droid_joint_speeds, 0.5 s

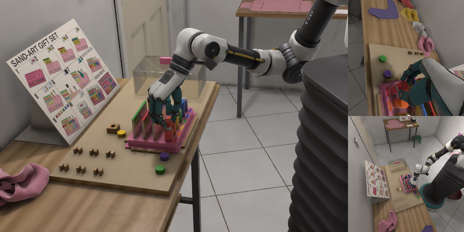R joints 1 25 117 33 -77 -7, 437 -286 948, 1 1 -100, 94 34 1, 19, tips 15 29 124, 24 63 125, 6 63 125, -10 43 56, -22 42 51. Torso joints 452. Base. Camera 664 750 1541, -20 -85 -48, -97 26 -5

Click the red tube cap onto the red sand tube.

[-0.03, -0.04, -0.05, -0.05, 0.06, -0.06, 0.96, -0.001, -0.005, 0.000, 0.000, 0.003, 0.000, 0.000, 0.000, 0.000, 0.000, 0.000, 0.000, 0.000, 0.000, 0.000, 0.000, 0.000, 0.000, 0.000]
